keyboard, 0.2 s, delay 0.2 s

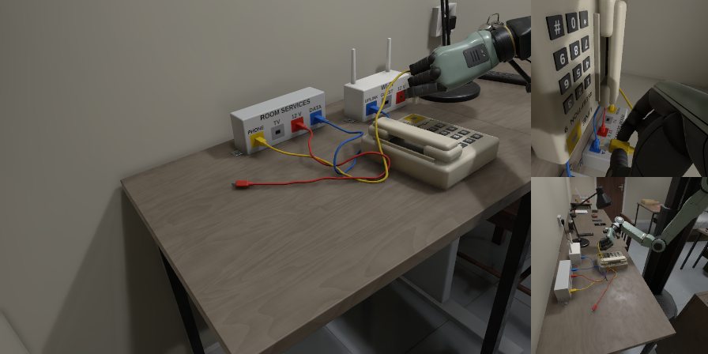R 275 305 804, -55 50 67, -80 -7 -60, 2, tips 22 41 129, 24 69 131, 8 54 76, -14 52 67. Base. Camera 1172, -6 51 86, 99 11 0

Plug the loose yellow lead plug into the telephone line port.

> x2
